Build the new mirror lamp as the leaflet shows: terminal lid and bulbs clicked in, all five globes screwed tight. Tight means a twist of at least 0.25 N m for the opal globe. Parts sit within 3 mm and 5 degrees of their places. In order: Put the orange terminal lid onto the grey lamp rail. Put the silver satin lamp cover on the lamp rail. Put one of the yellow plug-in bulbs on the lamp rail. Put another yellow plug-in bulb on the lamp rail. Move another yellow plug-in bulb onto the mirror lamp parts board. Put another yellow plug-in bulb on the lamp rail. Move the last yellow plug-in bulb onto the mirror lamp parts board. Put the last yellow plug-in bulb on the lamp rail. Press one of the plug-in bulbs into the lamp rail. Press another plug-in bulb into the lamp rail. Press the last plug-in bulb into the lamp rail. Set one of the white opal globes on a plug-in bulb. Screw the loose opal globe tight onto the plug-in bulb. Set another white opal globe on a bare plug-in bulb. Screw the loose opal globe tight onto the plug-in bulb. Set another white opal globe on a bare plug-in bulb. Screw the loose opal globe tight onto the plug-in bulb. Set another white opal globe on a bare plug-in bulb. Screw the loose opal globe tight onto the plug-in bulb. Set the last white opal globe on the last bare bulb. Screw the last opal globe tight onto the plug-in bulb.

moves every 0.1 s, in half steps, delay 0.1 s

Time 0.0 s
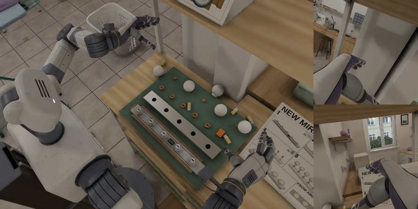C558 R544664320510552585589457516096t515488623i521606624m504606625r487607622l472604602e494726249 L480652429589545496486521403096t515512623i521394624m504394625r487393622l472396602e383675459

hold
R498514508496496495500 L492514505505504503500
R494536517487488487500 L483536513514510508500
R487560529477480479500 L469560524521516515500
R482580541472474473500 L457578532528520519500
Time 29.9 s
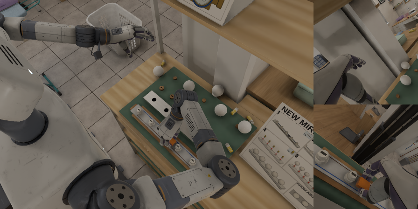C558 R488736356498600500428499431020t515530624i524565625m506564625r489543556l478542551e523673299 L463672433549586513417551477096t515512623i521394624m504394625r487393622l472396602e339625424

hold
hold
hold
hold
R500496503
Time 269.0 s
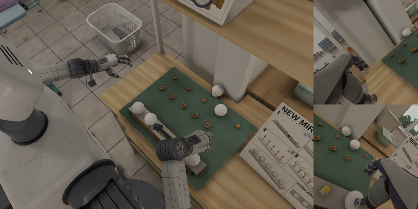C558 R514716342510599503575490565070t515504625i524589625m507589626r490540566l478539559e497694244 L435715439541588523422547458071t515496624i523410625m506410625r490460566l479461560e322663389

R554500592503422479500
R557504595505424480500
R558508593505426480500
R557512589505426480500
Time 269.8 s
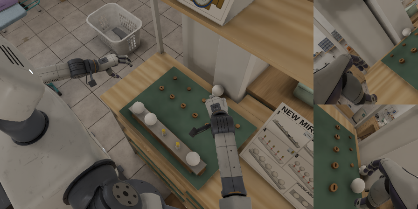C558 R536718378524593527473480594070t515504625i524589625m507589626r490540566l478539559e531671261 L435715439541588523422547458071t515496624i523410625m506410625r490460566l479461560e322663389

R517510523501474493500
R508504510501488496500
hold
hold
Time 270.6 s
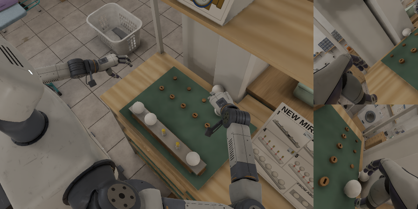C558 R541721384522593531453482586070t515504625i524589625m507589626r490540566l479539559e535666270 L435714439541588523422547458071t515496624i523410625m506410625r490460566l479461560e322663389

R515518522473500518500
R514520521471500520500
R514520521473500518500
R509528517478500515500
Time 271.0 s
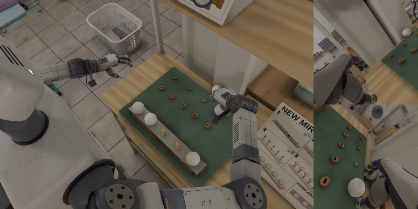C558 R543725387511598515454492589070t515504625i524589625m507589626r490540566l478539559e534664284 L435715439541588523422547458071t515496624i523410625m506410625r490460566l479461560e322663389

R506538511485500511500
R503542506492500506500
R501538501
R501524499
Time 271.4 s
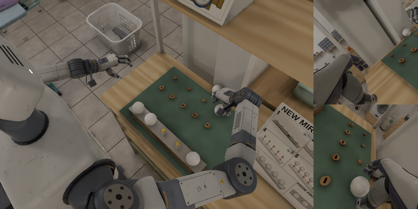C558 R545733390500600500455500589070t515504625i524589625m507589626r490540566l478539559e531665296 L435715439541588523422547458071t515496624i523410625m506410625r490460566l479461560e322663389

hold
hold
Rt500504500i500494500m500494500
Rt500510500i500488500m500488500
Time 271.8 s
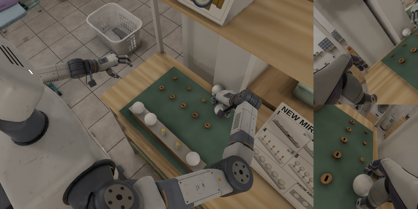C558 R545736390500600500455500589070t515504625i524589625m507589626r490540566l478539559e530666297 L435714439541588523422547458071t515496624i523410625m506410625r490460566l479461560e322663389

Rt500510500i500488500m500488500
Rt500510500i500488500m500488500
Rt500510500i500495500m500494500
Rt501500500i500499500m500499500
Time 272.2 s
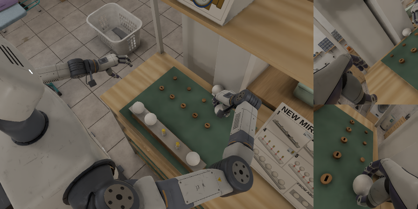C558 R545736390500600500455500589049t514512625i524577626m507576626r490540566l479539559e530666297 L435715439541588523422547458071t515496624i523410625m506410625r490460566l479461560e322663389

Rt501507499i499498499m500498498r500500499l500500499
Rt502513498i499494499m500494498r500500497l501500497
R499498501t501516498i499493499m499493498
R499482501t501517498i499490499m499491498r500500497l501501497
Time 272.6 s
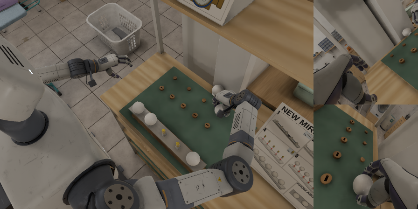C558 R545736390500600500455500589048t515514625i523577625m507576625r490540564l479539557e530666297 L435715439541588523422547458071t515496624i523410625m506410625r490460566l479461560e322663389

R500466500r500500497l501501497e516482488
R501462499m500491498
R501466499r500500497l500500498
R500480500
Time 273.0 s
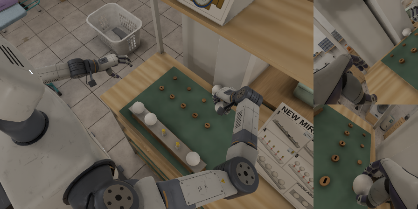C558 R545730390500600500455500589047t515514625i523576625m506575625r491540561l479540554e532663295 L435714439541588523422547458071t515496624i523410625m506410625r490460566l479461560e322663389

Rt500517497r499501497l500500498
hold
hold
R487496488500482500500r500501498l500501499
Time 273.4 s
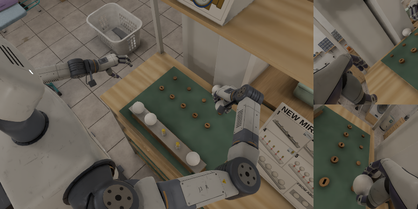C558 R545728390500600500455500589047t514514624i523576625m506575625r490541558l479540552e533662295 L435715439541588523422547458071t515496624i523410625m506410625r490460566l479461560e322663389

R470492476500462500500
R454488461500440500500
R441484452500422500500
R431480443500408500500t502517498r500502499l500501499e505488507
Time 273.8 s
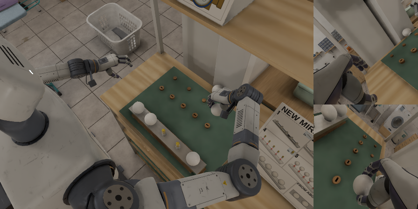C558 R538726384500600500429500570047t514514624i523576625m506575625r490542556l478541551e533663294 L435714439541588523422547458071t515496624i523410625m506410625r490460566l479461560e322663389

R426478439499400501500e505484513
R425478437499396501500e502486515
R423478436499396501500e501490517
R422478435499394501500e499488516
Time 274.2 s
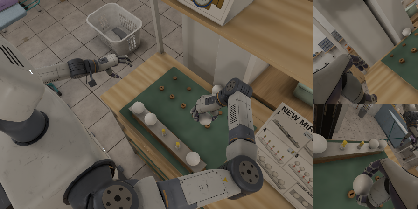C558 R522722371500600501400500505047t514513624i523576626m506575625r490543555l478542550e534660295 L435715439541588523422547458071t515496624i523410625m506410625r490460566l479461560e322663389

R423478436497396500500
R425478437497396500500
R425478437497398500500e505470524
R432482444499410501500e513446531
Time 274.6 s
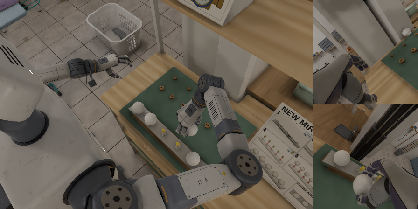C558 R506717358500600501424501435047t514513624i523576625m506575625r490543555l478542550e534658298 L435715439541588523422547458071t515496624i523410625m506410625r490460566l479461560e322663389

R444484452499422501500e512442535
R459492465497444500500e503458532
R473502476497464500500e498478523
R487514488499482501500
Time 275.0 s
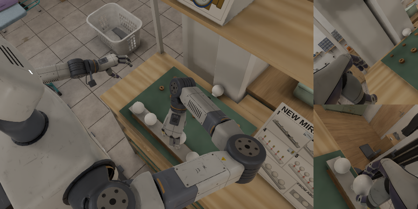C558 R495715349500600500464500407047t514514624i523576625m506575625r490543555l478542550e536648304 L435714439541588523422547458071t515496624i523410625m506410625r490460566l479461560e322663389

R496524496500494500500
R500534500
R500538500
R500536500
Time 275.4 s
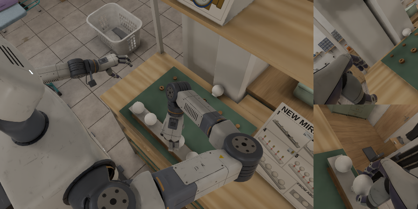C558 R494720348500600500469500405047t514513624i523576626m506575625r490543555l478542550e535649305 L435714439541588523422547458071t515496624i523410625m506410625r490460566l479461560e322663389

R500530500
R500526500
R500520500
R500512500
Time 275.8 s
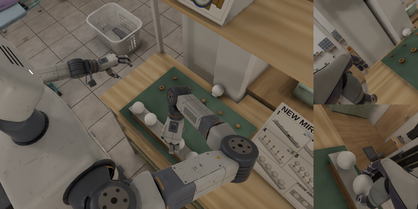C558 R494727348500600500469500405047t514514624i523576625m506575625r490543555l478542550e533653306 L435714439541588523422547458071t515496624i523410625m506410625r490460566l479461560e322663389

hold
hold
R501500501500528500500
R501500501500560500500
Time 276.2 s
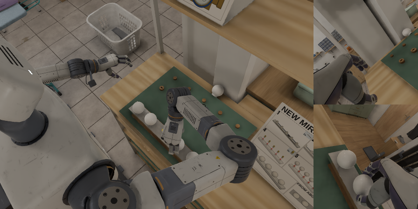C558 R494728348500600500467500406047t514514624i523576626m506575625r490543555l478542550e533654306 L435714439541588523422547458071t515496624i523410625m506410625r490460566l479461560e322663389

R500502503500586500500e518510444
R500502503500600500500
R501502501501608501500
R501502501503612500500e521510400
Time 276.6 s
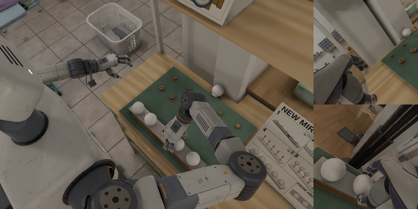C558 R494728348500600500417500444046t514514624i523576626m506575625r490543555l478542550e536656295 L435714439541588523422547458071t515496624i523410625m506410625r490460566l479461560e322663389

R501502501500612500500
R501502501500610500500
R501502501501610501500e506498401
R503502500503610500500
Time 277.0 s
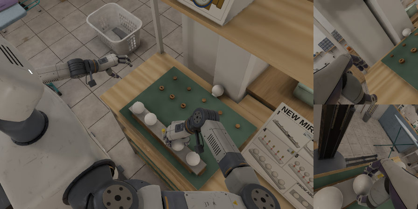C558 R494728349501600499402501521046t514514624i524576626m506575625r490543555l478542550e539658275 L435714439541588522422547458071t515496624i523410625m506410625r490460566l479461560e322663389

R503500500503606500500e486514412
R500500500501602501500e459554411
R500502500500598500500e442572421
R501502499501598499500
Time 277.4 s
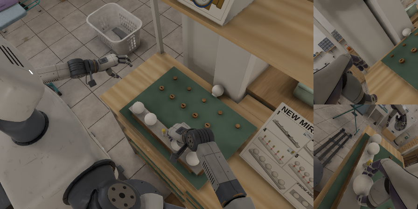C558 R495728349500600499443500582046t514514624i523576626m506575625r490543555l478542550e536662256 L435715439541588522422547458071t515496624i523410625m506410625r490460566l479461560e322663389

R501502499501600499500
R500502500501604499500
R500502500501610499500
R501500499501612499500
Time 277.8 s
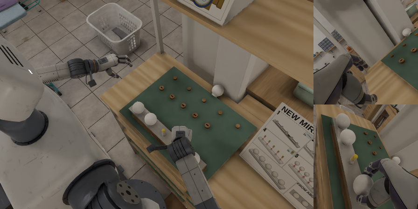C558 R495728349500600500513500599046t513514624i523576626m506575625r490543555l478542550e523676246 L435714439541588523422547458071t515496624i523410625m506410625r490460566l479461560e322663389

R500500500499612499500
R500502500499612499500
R499500499499602499500e403566566
R499500499499584499500t503515499m500494499
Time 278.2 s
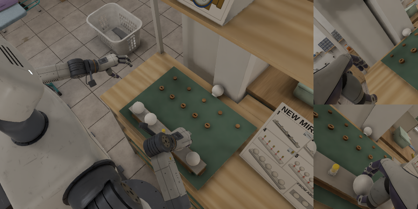C558 R495728348499600500580501560046t513514624i523575626m506575625r490543555l478542550e501695252 L435714439541588523422547458071t515496624i523410625m506410625r490460566l479461560e322663389

R499500501499556499500t501507499i500496499m500497499
R499500501499526499500t500499500i500501500m500501500
R499500501499488499500t500497500i500503500m500502500
R499500501499452499500t501496500i500505500m500504500
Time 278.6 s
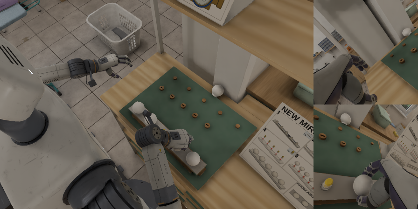C558 R495728348499600500595501531049t512512624i524576625m506576625r490543555l478542550e490701261 L435714439541588523422547458071t515496624i523410625m506410625r490460566l479461560e322663389

R499500501500420500500t501494500i500509500m500509500r500499502l500499501e579456445
R500500500500402500500t502497500i500507500m500509500r500498506l501498505
R500500500501392501500t502500500i500503500m500505500r500498504l500498504
R499500501500390503500r500497504l501499506
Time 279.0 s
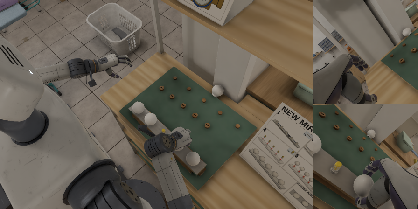C558 R495728348501600499569500573062t514507624i524584626m506584625r490542558l478541552e504693252 L435714439541588523422547458071t515496624i523410625m506410625r490460566l479461560e322663389

R497500500500392503500r500498504e601408478
R499498501501390501500t500501500l501500504
R500498500501394501500l500500502
R501498501502400504500r500500502
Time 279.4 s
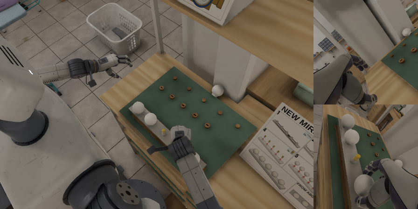C558 R494728348501600499496501600061t515509624i524584625m506585625r490539563l479539558e524675247 L435714439541588523422547458071t515496624i523410625m506410625r490460566l479461560e322663389

R500498500502402504500l500500501e558432552
R499498501500404503500e554432571
R500498500499400501500r500501501
R501500501499396501500
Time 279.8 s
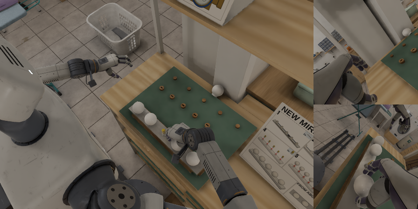C558 R494728348501600500425501567060t515509624i524584625m506585625r490539565l479539559e537661257 L435714439541588523422547458071t515496624i523410625m506410625r490460566l479461560e322663389

R497500500500392503500e507494590
R497498500500390503500
R499498499499388501500
R499498499497390500500
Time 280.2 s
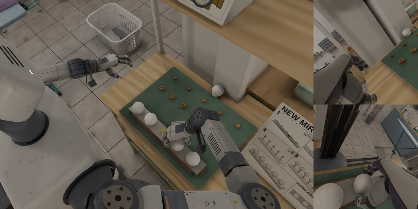C558 R494728348500600501400500496060t515509624i524584625m506585625r490540566l479539560e539658275 L435714439541588523422547458071t515496624i523410625m506410625r490460566l479461560e322663389

R499500499497390500500e482488603
R499500499500390500500
R500498500500394500500t500509500i500492500m500492500
R500498500499406499500t500512500i500488500m500488500
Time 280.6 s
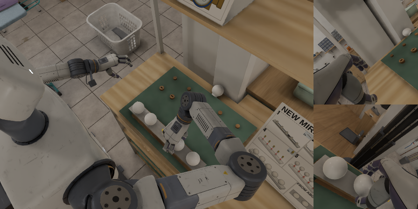C558 R494728348499600501433501426060t515509624i524584626m506585625r490540566l479539560e536656295 L435715439541588523422547458071t515496624i523410625m506410625r490460566l479461560e322663389

R500498500497430497500t500512500i500489500m500488500
R499500499499462499500t500502500i500501500m500501500
R500500500t500509499i499500500m500500499r500500498l500500498
Rt500516498i499497499m500497498r500500497
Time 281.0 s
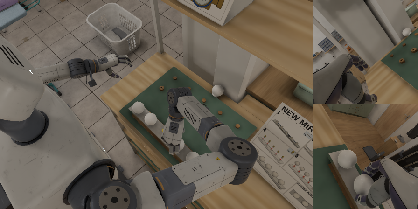C558 R494728348500600501468501405049t516514625i524578626m506578626r490540566l479539560e533655305 L435715439541588523422547458071t515496624i523410625m506410625r490460566l479461560e322663389

Ri499495499m500495498l501500497
R499500499499508499500t500517497i500491498m500492498r500500497e503494500
R497500497500534500500m500491498r500500497l501501498
R499500499500564500500t500517497l500500498
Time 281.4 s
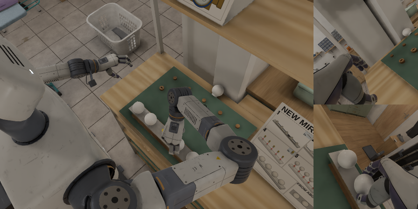C558 R494728348500600500464500407046t515516625i524577625m506578625r491540562l479540556e533654305 L435715439541588522422547458071t515496624i523410625m506410625r490460566l479461560e322663389

R497500500499590501500i499492499r500500497l500500498
R499500501500606500500l500500498e521514420
R499500501500612500500t501517497r500500497l500501498
R499500501501612501500
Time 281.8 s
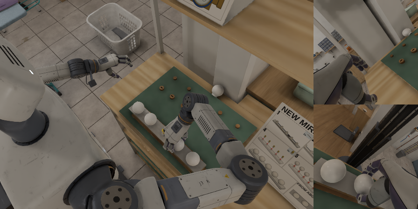C558 R494728348501600500413501450046t515516624i524577625m506578625r491540559l479540554e536657293 L435714439541588523422547458071t515496624i523410625m506410625r490460566l479461560e322663389

R499500501501610501500r499501498l500501498e515504397
R500500503500610500500
R499500504500610500500
R500500503501608499500r500502499l500501499
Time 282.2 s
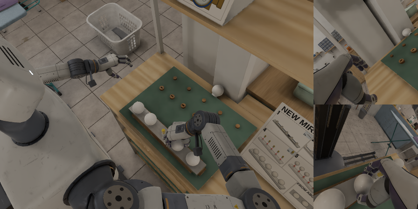C558 R494728348501600499404501528046t516516624i524577625m506577625r490541557l478541552e539658272 L435714439541588523422547458071t515496624i523410625m506410625r490460566l479461560e322663389

R499500504503604500500e480520415
R499500504501602501500e453558415
R500500503501600501500e438572425
R501500501500598500500m500494499
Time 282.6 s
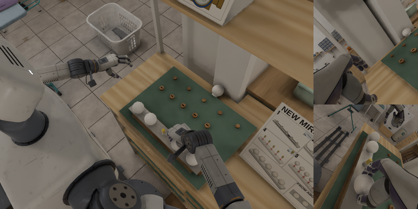C558 R494728348500600499449500586046t515515624i524576625m506577625r490542556l478542551e535663254 L435714439541588523422547458071t515496624i523410625m506410625r490460566l479461560e322663389

R503500503500600497500
R503500503500608497500
R503500503501614499500
R504500501501614499500
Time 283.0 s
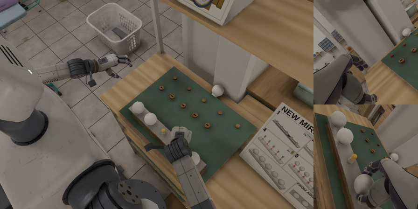C558 R494728348499600500521500598046t515515624i524576625m506577625r490542556l478542551e520678246 L435714439541588523422547458071t515496624i523410625m506410625r490460566l479461560e322663389

R504500501499614499500
R504500501497614497500
R503500500497604497500e402562576
R503500500499588499500t501516498i499494500
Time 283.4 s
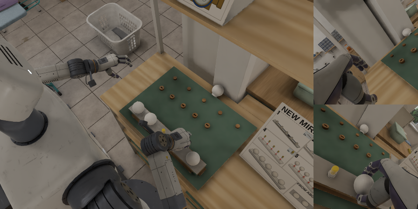C558 R495728348499600501585500552046t515515624i524576625m506577625r490542556l478542551e498697254 L434714439541588523422547458071t515496624i523410625m506410625r490460566l479461560e322663389

R503500500499558499500t501507500i499497500m500497500
R501500499496528499500t501500500i500501500m500501500
R503500500496486499500t501498500i500503500m500503500
R503500500497448500500t500496500i500505500m500505500
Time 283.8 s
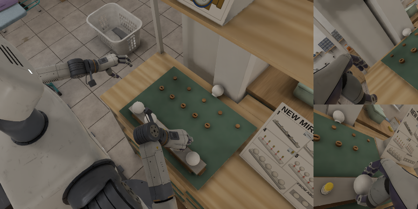C558 R495728348500600500598500521049t515513625i524577626m506578626r490542556l478542551e486703264 L435714439541588523422547458071t515496624i523410625m506410625r490460566l479461560e322663389

R501500499499418501500t499495500i500507500m500507500r500498502l500499501e582460439
R499502499499400501500m500505500r500498506l501498505
R497502500499390501500t499499500l500499503
R497502500499386501500t500501500l501498505e611414449
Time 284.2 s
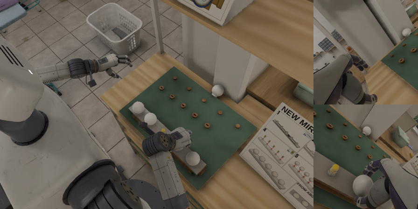C558 R495728348501600500569500573061t515508625i524584626m506584625r490540560l478540554e500695253 L435714439541588523422547458071t515496624i523410625m506410625r490460566l479461560e322663389

R497500500500386503500r500500502l500499504
R497502500500386503500r500500502
R499502499500392503500r500500502
R501500499500402503500r500500502l501500501
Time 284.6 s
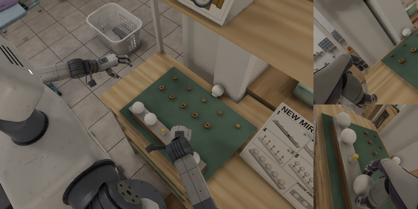C558 R494728349501600499494501600060t515509625i524584626m506584625r490540563l478539558e522677247 L435715439541588523422547458071t515496624i523410625m506410625r490460566l479461560e322663389

R500498500500406503500r500500502
R500500500500406503500r500500502e549446556
R497500500500404503500l500500501
R499500499500398503500
